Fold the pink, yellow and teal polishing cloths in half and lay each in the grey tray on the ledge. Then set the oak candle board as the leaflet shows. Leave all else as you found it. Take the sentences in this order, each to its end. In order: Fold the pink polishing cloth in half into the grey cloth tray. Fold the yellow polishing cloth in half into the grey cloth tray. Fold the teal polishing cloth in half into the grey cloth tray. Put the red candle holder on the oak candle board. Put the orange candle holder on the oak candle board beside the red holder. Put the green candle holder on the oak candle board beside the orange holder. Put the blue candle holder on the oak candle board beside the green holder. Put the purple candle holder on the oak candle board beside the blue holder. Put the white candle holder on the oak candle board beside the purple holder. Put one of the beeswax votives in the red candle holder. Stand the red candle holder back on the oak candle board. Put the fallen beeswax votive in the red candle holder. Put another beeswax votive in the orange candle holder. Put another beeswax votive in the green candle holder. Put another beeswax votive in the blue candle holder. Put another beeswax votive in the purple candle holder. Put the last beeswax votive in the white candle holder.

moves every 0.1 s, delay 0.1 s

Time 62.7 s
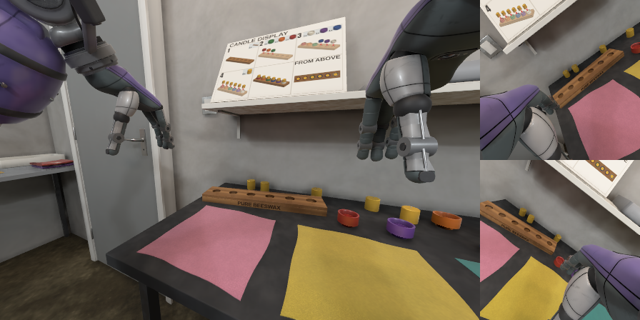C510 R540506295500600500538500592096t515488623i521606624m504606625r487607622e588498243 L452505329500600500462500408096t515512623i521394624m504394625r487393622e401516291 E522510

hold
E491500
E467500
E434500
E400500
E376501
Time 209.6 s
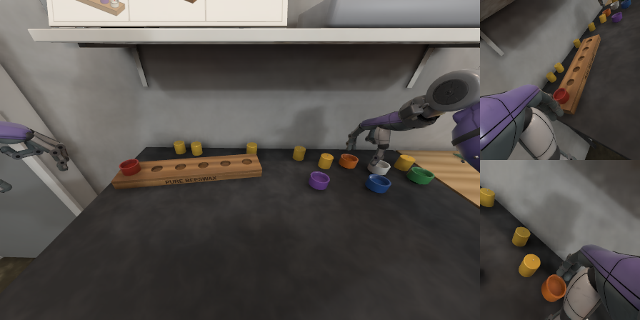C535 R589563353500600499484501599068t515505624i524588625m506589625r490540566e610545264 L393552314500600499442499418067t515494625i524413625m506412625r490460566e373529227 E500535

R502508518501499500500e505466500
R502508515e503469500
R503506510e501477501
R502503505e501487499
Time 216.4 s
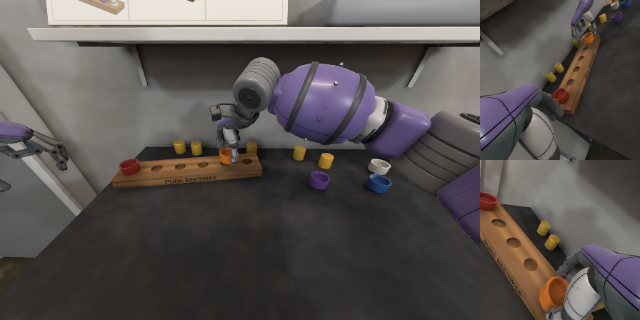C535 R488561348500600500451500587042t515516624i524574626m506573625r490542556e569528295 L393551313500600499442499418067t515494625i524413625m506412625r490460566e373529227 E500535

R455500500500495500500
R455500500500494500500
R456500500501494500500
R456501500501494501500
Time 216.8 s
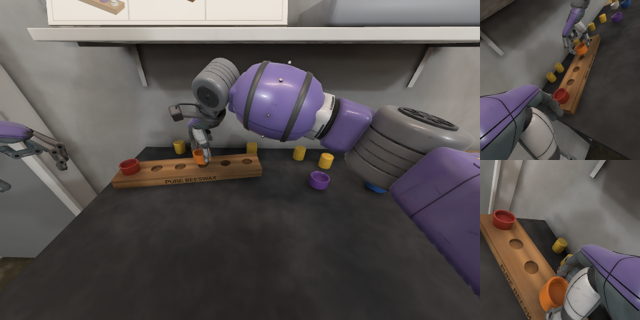C535 R469561348500600499444501583042t515516624i524574626m506573625r490542556e552527298 L393551313500600499442499418067t515494625i524413625m506412625r490460566e373529227 E500535

R456501499500495501500e460491497
R455502499500495500500e458483493
R456501500501495500500e456485491
R460504499e457496490
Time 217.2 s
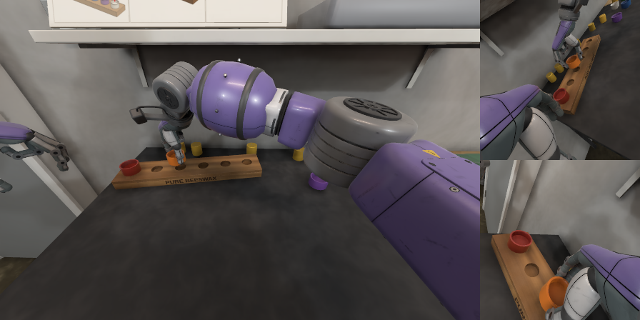C535 R450563348501600499438501578042t515516624i524574626m506573625r490542556e534523297 L393552314500600499442499418067t515494625i524413625m506412625r490460566e373529227 E500535

R465506499e462502488
R473506499501499501500
R482505499 L500500500
R492502500
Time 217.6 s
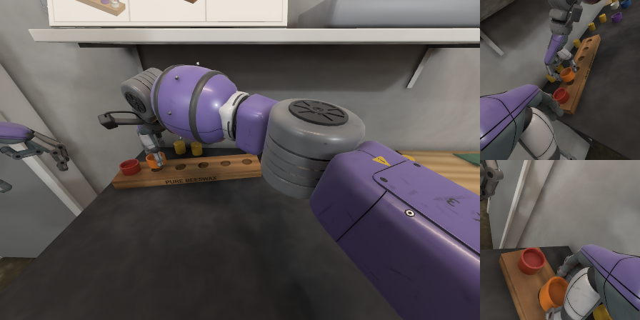C535 R436565347500600500436500577042t515517624i524574626m506573625r490542556e518523292 L393552314500600499442499418067t515494625i524413625m506412625r490460566e373529227 E500535

R497501500
R500500500
hold
hold
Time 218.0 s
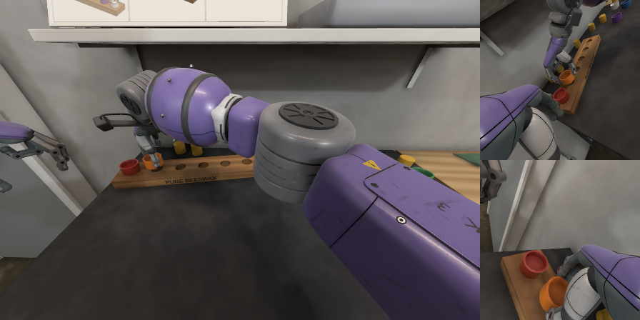C535 R435565347500600500436500577042t515516624i524574626m506573625r490542556e515523291 L393552314500600499442500418067t515494625i524413625m506412625r490460566e373529227 E500535

R501501500
R501502500
R501504500
R500505500
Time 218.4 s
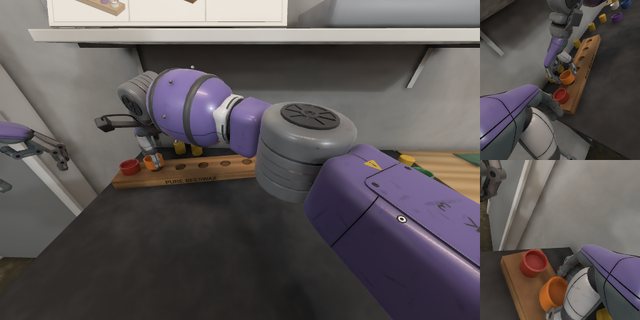C535 R435566347500600500436500577042t515516624i524574626m506573625r490542556e516524291 L393552314500600499442500418067t515494625i524413625m506412625r490460566e373529227 E500535

R500505500
R500503500
R500503500
R500503500
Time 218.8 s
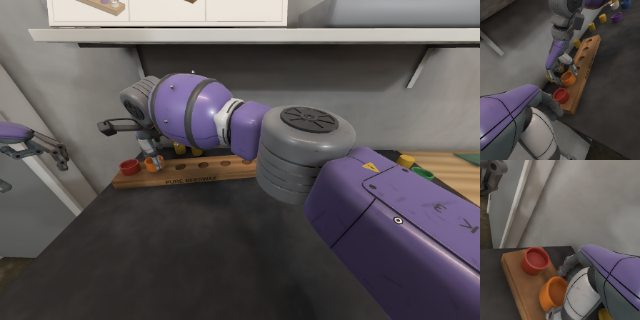C535 R435568347500600500436500577042t515516624i524574626m506573625r490542556e516525291 L393552314500600499442500418067t515494625i524413625m506412625r490460566e373529227 E500535

R499503500
R500502500
R500503500
R500503500
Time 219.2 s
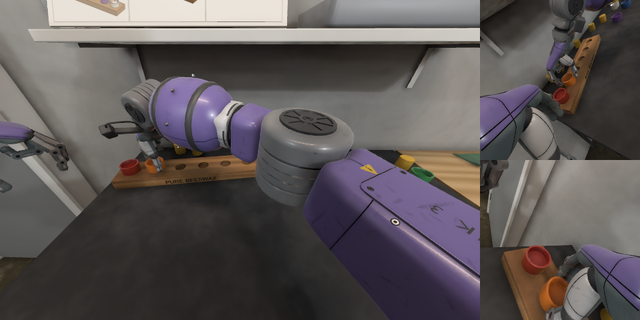C535 R435570347500600500436500577042t515516624i524574626m506573625r490542556e516526291 L393552314500600499442500418067t515494625i524413625m506412625r490460566e373529227 E500535

hold
hold
Rt500512499i499493499m501494499
Rt500499500i500499500m500499500
Ri500501500m500501500
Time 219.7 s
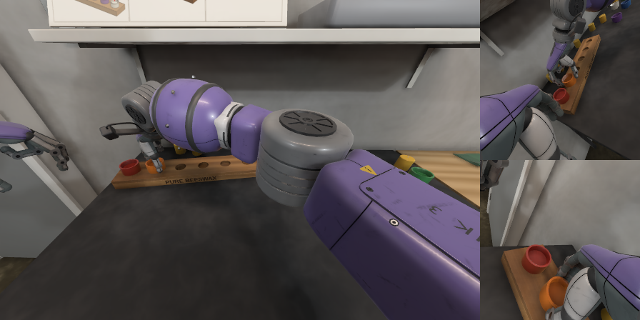C535 R435570347500600500436500577042t515516624i524574626m506573625r490542556e516526291 L393552314500600499442500418067t515494625i524413625m506412625r490460566e373529227 E500535

Rt500499500i500502500m499502500
Rt500499500i500503500m500502500
R500501500t500498500i500503500m500503500
Rt501493500i500508500m500509500r500499504
Rt500493500i500509500m500511500r500498506
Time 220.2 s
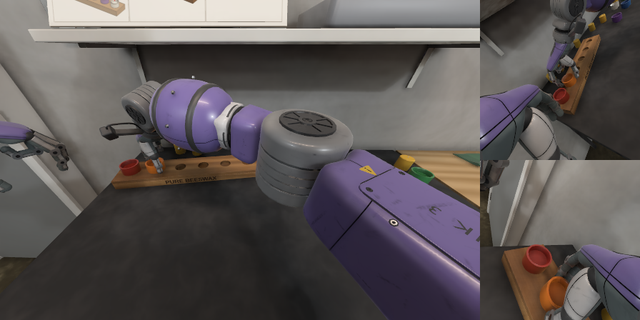C535 R435570347500600500436500577048t514513624i524577626m506576626r490542556e516526291 L393552314500600499442500418067t515494625i524413625m506412625r490460566e373529227 E500535

Rr500498506
Rt500498500r500499506
Rm501501500
Rr500500503
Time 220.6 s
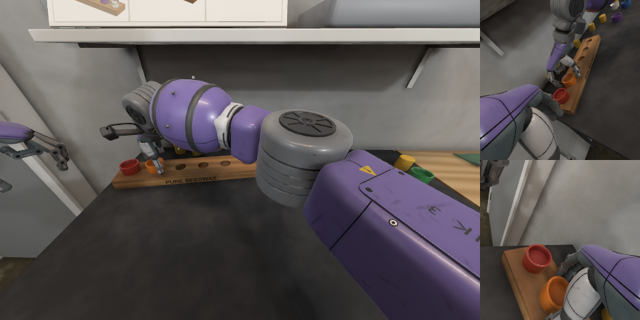C535 R435570347500600500436500577065t515507624i524586626m506587626r490540563e516526291 L393552314500600499442500418067t515494625i524413625m506412625r490460566e373529227 E500535

hold
hold
R500490500t500499500i500501500m500501500
R502481500
R513476498500503500500
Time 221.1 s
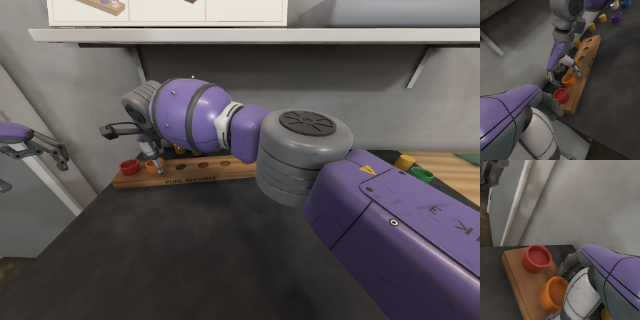C535 R435569347500600500436500577065t515506624i524586626m507587626r490540566e516525291 L393552314500600499442500418067t515494625i524413625m506412625r490460566e373529227 E500535

R527478497500505499500
R539486498500506500500
R545494497499507500500
R547499496499508500500
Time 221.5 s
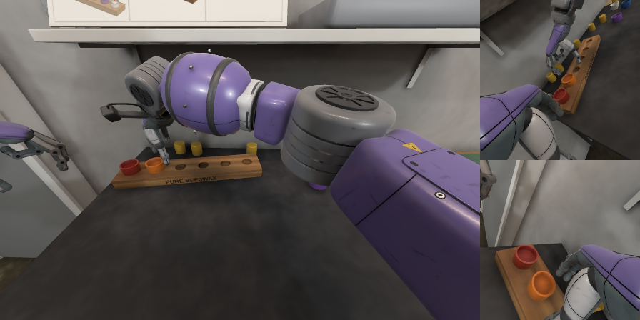C535 R445560346500600501441499580066t515506624i524587626m507588626r490540566e527519295 L393552314500600500442500418067t515494625i524413625m506412625r490460566e373529227 E500535

R546500495499509500500
R546500495499508500500
R548499496500508499500
R547499496500508499500
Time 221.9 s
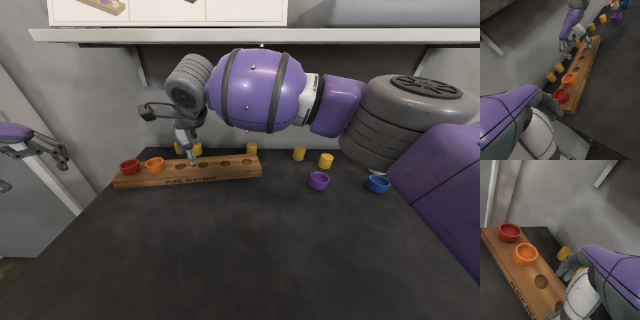C535 R467560344499600500452499588066t515506624i524587626m507588626r490540566e552517297 L393552314500600499442500418067t515494625i524413625m506412625r490460566e373529227 E500535

R547499495499508499500
R547500495499508500500
R546500496499509500500
R547500498499510500500
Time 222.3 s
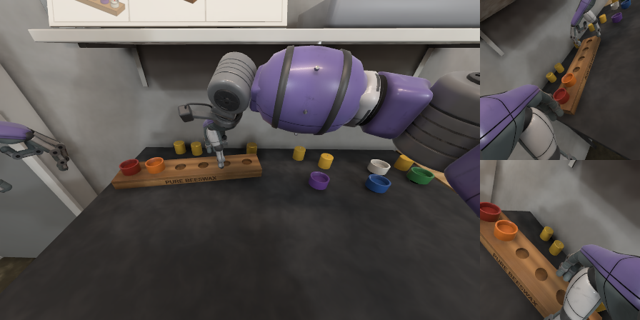C535 R485559343500600500461500592066t515506624i524587626m507588626r490540566e566517294 L393552314500600500442500418067t515494625i524413625m506412625r490460566e373529227 E500535

R547500499500510499500
R547501499500511499500
R548501499499512499500
R547501500499512500500
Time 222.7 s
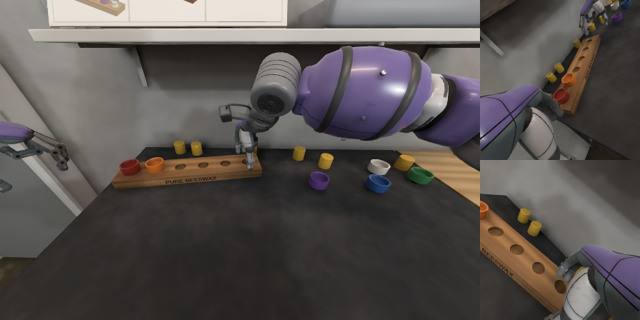C535 R505560342500600500476500597066t515506624i524587626m507588626r490540566e581517289 L393552314500600499442500418067t515494625i524413625m506412625r490460566e373529227 E500535

R546501500500511500500
R546502500500511500500
R546501500500511499500e525500481
R547501500500512499500e524501480
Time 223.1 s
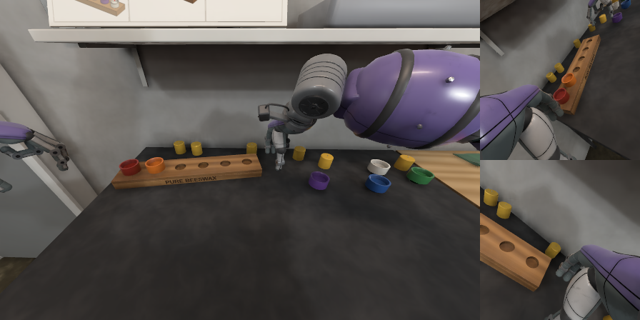C535 R525560342499600500493500600066t515506624i524587626m507588626r490540566e594519281 L393552314500600499442500418067t515494625i524413625m506412625r490460566e373529227 E500535

R546501500500512500500e521502481
R546502500499512500500e521503480
R546501500499511500500e519503480
R547501500500511499500e519503479
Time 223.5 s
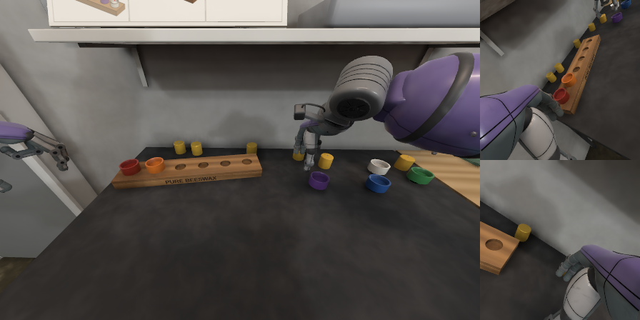C535 R545561342500600500511500599066t515506624i524587626m507588626r490540566e603519273 L393552314500600499442500418067t515494625i524413625m506412625r490460566e373529227 E500535

R546501499500511499500
R546501499500512500500
R547501500500512500500
R548501500500512500500
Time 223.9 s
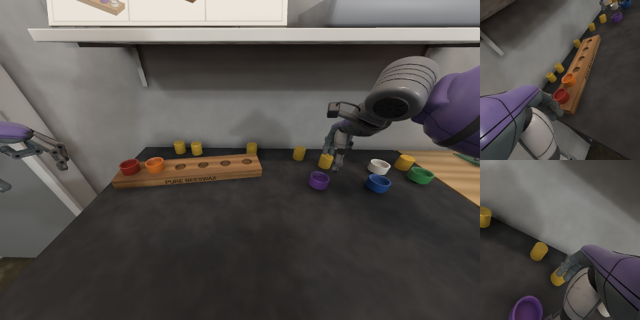C535 R564561341500600500527500596066t515506624i524587626m507588626r490540566e611521264 L393551314500600499442500418067t515494625i524413625m506412625r490460566e373529227 E500535

R547501500500512499500
R546501500500511499500
R547501500500511500500
R546501500500512500500
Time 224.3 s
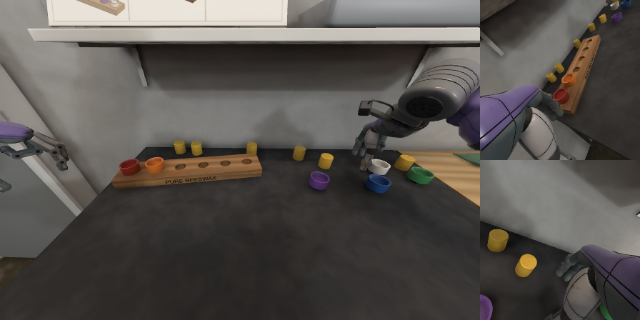C535 R585561342500600500543500590066t515506624i524587626m507588626r490540566e616523257 L393551314500600499442500418067t515494625i524413625m506412625r490460566e373529227 E500535

R547501500500512499500e507499488
R547501500500512499500
R548500500500512500500
R546502499500511500500
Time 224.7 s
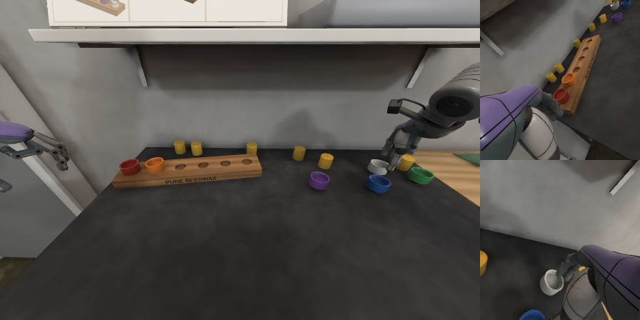C535 R605562342500600500558500581066t515506624i524587626m507588626r490540566e618524252 L393552314500600500442500418067t515494625i524413625m506412625r490460566e373529227 E500535

R546503499500511499500
R541506500500510499500
R536509500501508500500
R527509500501505500500
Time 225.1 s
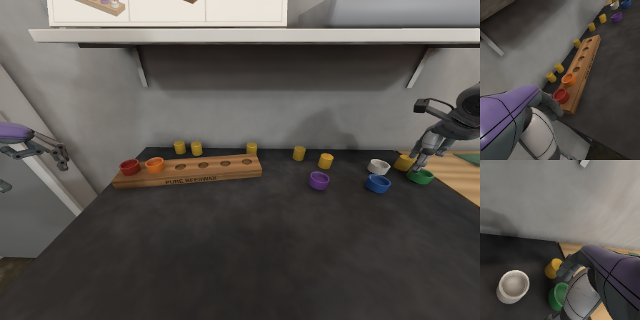C535 R626564341500600499571501570066t515506624i524587626m507588626r490540566e619526250 L393552314500600499442500418067t515494625i524413625m506412625r490460566e373529227 E500535

R519507500500504499500
R509503500
R502501500
hold
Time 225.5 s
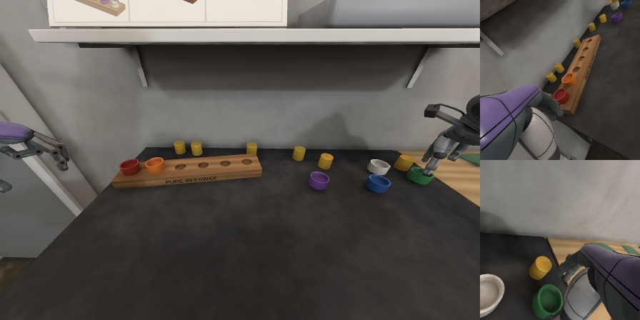C535 R632566341500600499575500567066t515506624i524587626m507588626r490540566e619526250 L393552314500600499442500418067t515494625i524413625m506412625r490460566e373529227 E500535

R500500500
R500501500
R500503500
R500506500
R500510500
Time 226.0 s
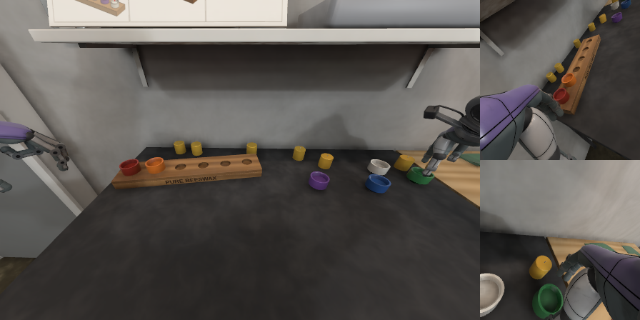C535 R632567341500600500575500567066t515506624i524587626m507588626r490540566e619527250 L393552314500600499442500418067t515494625i524413625m506412625r490460566e373529227 E500535

R500513500
R500514500
R500514499
R500511499
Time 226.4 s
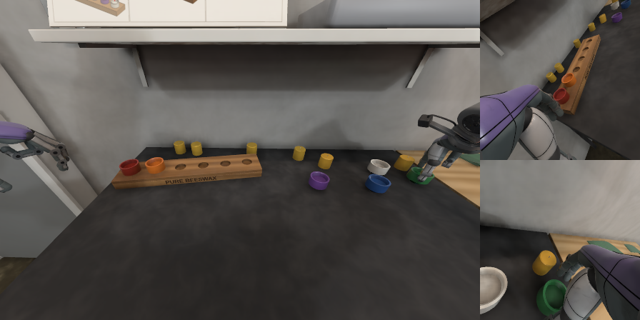C535 R632572341501600499575500567066t515506624i524587626m507588626r490540566e619528249 L393552314500600499442500418067t515494625i524413625m506412625r490460566e373529227 E500535

R500506500
R500503500
hold
hold
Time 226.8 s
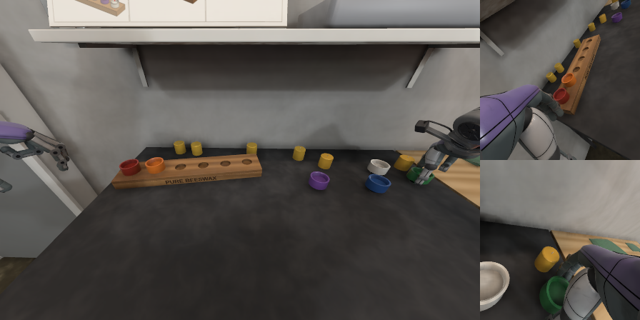C535 R633575341500600500575500567066t515506624i524587626m507588626r490540566e620529249 L393552314500600499442500418067t515494625i524413625m506412625r490460566e373529227 E500535

hold
Rt500505500i500496500m500495500
hold
Ri500496500m500495500
Rt500504500i500496500m500495500
Rt500504500i500495500m500495500
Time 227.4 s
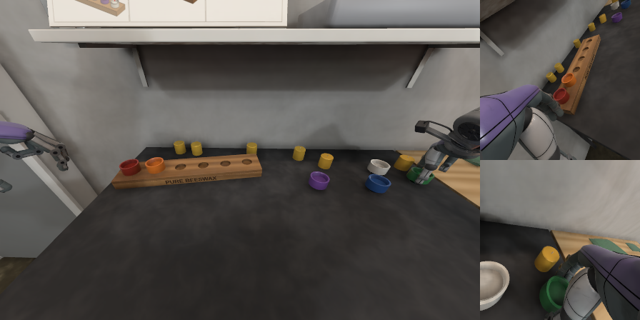C535 R633575341500600500575500567057t515510624i524583626m506582626r490540566e620529249 L393552314500600499442500418067t515494625i524413625m506412625r490460566e373529227 E500535

Rt500504500m500494500
Rt500504500i500495500m500494500
Rt500504500i500495500m500494500
Rt500504500i500494500m500494500
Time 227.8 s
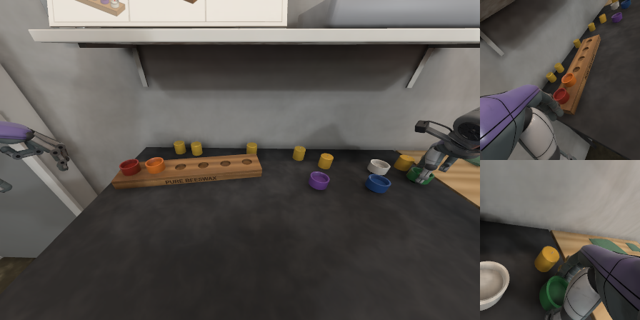C535 R633575341500600500575500567047t515515624i524577626m506576626r490540566e620529249 L393552314500600499442500418067t515494625i524413625m506412625r490460566e373529227 E500535

Rt500499500i500494500m500500499
Rt500508499i499496499m500496498
Rt501517497i499494498m500493497r500500497
Rt502525495i499491498m499489497
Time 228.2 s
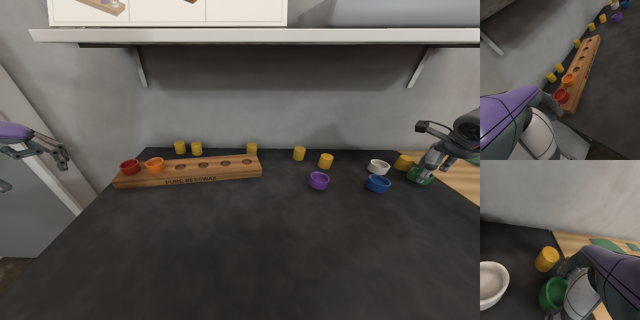C535 R633575341500600500575500567045t515514624i524574626m506574625r490540566e620529249 L393552314500600499442500418067t515494625i524413625m506412625r490460566e373529227 E500535

Rr500500497
Ri499489498m499488497r500500497
Rm500488497
Rr500500497
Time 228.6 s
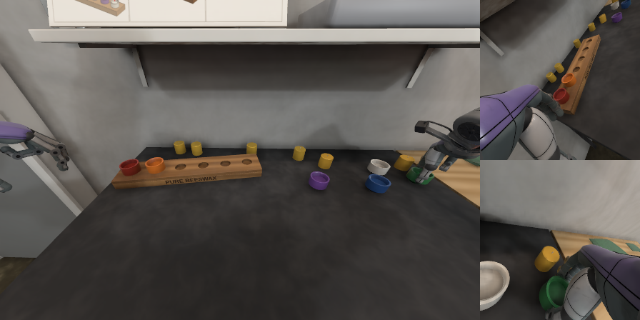C535 R633575341500600500575500567043t515516624i524575625m506573625r490540562e620529249 L393552314500600499442500418067t515494625i524413625m506412625r490460566e373529227 E500535

hold
Rt501522496r500501497
R500495500
R500486500
R498474501r500501498
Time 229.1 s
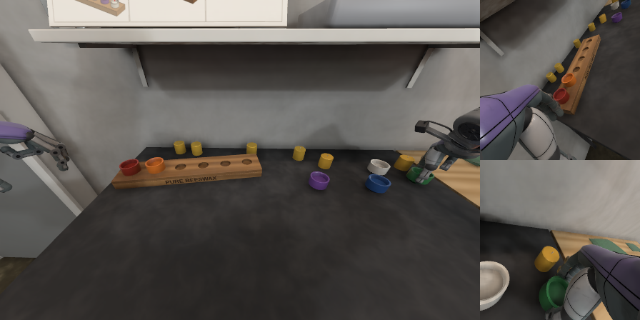C535 R633574341500600500575500567043t515516624i524574625m506573625r490541558e620528249 L393552314500600499442500418067t515494625i524413625m506412625r490460566e373529227 E500535

R493463501500498500500e499488503
R482468501500495500500e499488502
R468482501500492500500r500502499
R457495502500489500500
